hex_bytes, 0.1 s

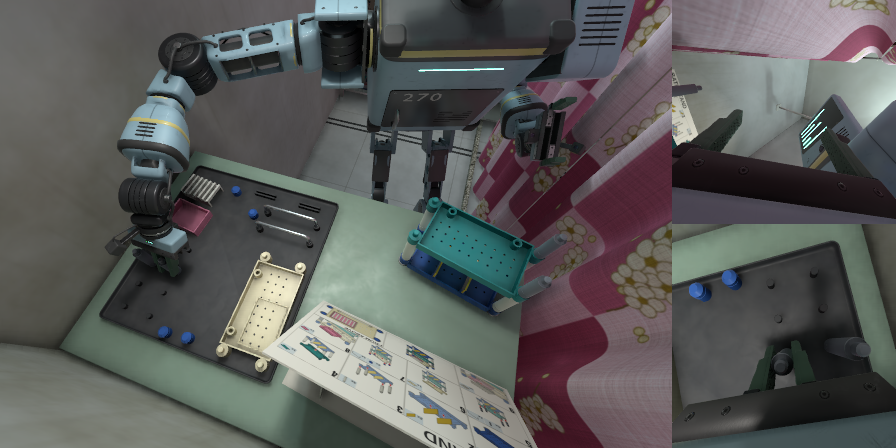R -423 700 249, -16 91 -39, -94 -2 34, 21. L 463 518 479, -25 -80 -54, 10 -58 81, 110. Base. Camera 741, -3 89 46, 100 3 0

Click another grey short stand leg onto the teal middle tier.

81B7F47AD800800800FFF800800800800800800000800800800
